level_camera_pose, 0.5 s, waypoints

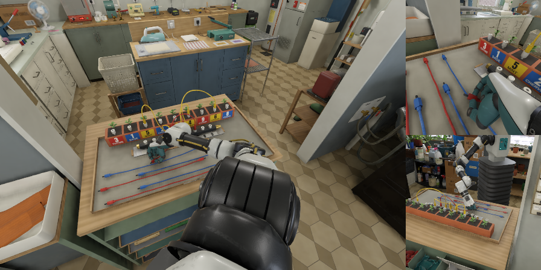R -234 678 488, -23 87 -43, -83 5 55, 0, tips 18 36 105, 18 58 108, 7 45 62, -10 42 56, -22 42 51. Base. Head -66 45. Camera 704, 0 71 70, 100 0 0
R442669372477587457417505555000t500500500i500500500m500500500r500500500l500500500 B500500500 E500500

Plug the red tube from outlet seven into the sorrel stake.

R441672372481587455412505548000t503520488i505479485m500499501
